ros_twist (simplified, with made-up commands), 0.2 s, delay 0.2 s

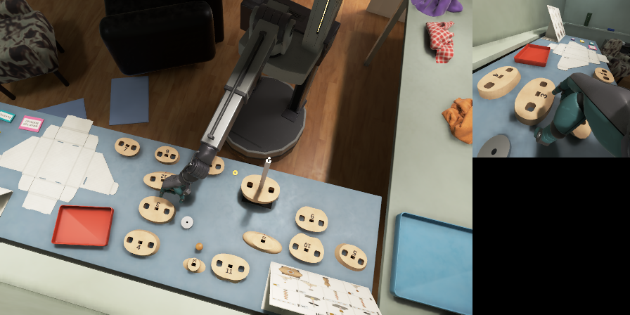R 864 -17 823, 48 14 -87, 28 -96 0, 49, tips 15 1 122, 15 94 121, 7 36 87, -8 32 78, -18 32 71. Base. Camera 976 385 2178, -29 -18 -94, -52 85 0

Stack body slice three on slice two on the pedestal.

twist: {linear: {x: 0.066, y: -0.070, z: -0.051}, angular: {x: 0.00, y: 0.00, z: 0.00}}
gripper: {position: 0.049}
thumb: {thumb_x: 0.000, thumb_y: 0.000, thumb_z: 0.000}
index: {index_x: 0.000, index_y: 0.000, index_z: 0.000}
middle: {middle_x: 0.000, middle_y: 0.000, middle_z: 0.000}
ring: {ring_x: 0.000, ring_y: 0.000, ring_z: 0.000}
little: {little_x: 0.000, little_y: 0.000, little_z: 0.000}
cmd_vel: {linear: {x: 0.000, y: 0.000}, angular: {z: 0.00}}
